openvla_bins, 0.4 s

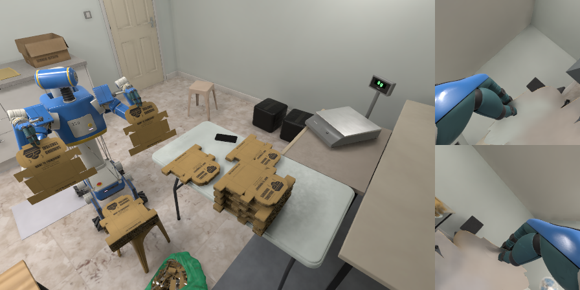R -871 -9 1134, 49 87 2, 47 -24 -85, 0, tips 15 37 125, 22 48 125, 3 49 126. L -473 -240 1415, 49 87 2, -46 24 85, 0, tips 15 -38 125, 22 -51 126, 4 -48 126. Base. Camera 1832, 0 -78 -63

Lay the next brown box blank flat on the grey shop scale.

128 128 128 128 128 128 0 128 128 128 128 128 128 128 128 128 128 128 128 128 128 128 0 128 128 128 128 128 128 128 128 128 130 173 128
